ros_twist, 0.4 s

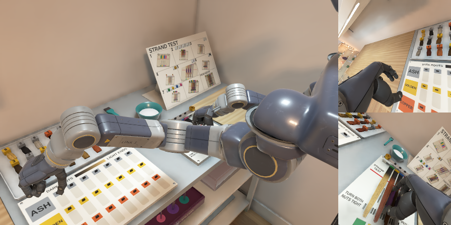R 447 -62 44, -1 0 -100, 100 -1 -1, 28, tips 15 17 124, 15 75 125, 6 45 63, -10 42 56, -22 42 51. L 457 525 165, 0 -1 -100, -71 -70 1, 36, tips 16 -21 124, 24 -72 126, 6 -72 125, -10 -40 66, -22 -39 60. Base. Camera -43 627 692, 58 -59 -56, -70 -72 3

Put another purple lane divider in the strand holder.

right_twist: {linear: {x: 0.000, y: 0.000, z: -0.009}, angular: {x: 0.00, y: 0.00, z: 0.00}}
right_gripper: {position: 0.030}
right_thumb: {thumb_x: -0.003, thumb_y: -0.042, thumb_z: 0.006}
right_index: {index_x: -0.005, index_y: 0.041, index_z: 0.006}
right_middle: {middle_x: 0.000, middle_y: 0.000, middle_z: 0.000}
right_ring: {ring_x: 0.000, ring_y: 0.000, ring_z: 0.000}
right_little: {little_x: 0.000, little_y: 0.000, little_z: 0.000}
left_twist: {linear: {x: 0.000, y: 0.000, z: 0.000}, angular: {x: 0.00, y: 0.00, z: 0.00}}
left_gripper: {position: 0.036}
left_thumb: {thumb_x: 0.000, thumb_y: 0.000, thumb_z: 0.000}
left_index: {index_x: 0.000, index_y: 0.000, index_z: 0.000}
left_middle: {middle_x: 0.000, middle_y: 0.000, middle_z: 0.000}
left_ring: {ring_x: 0.000, ring_y: 0.000, ring_z: 0.000}
left_little: {little_x: 0.000, little_y: 0.000, little_z: 0.000}
cmd_vel: {linear: {x: 0.000, y: 0.000}, angular: {z: 0.000}}
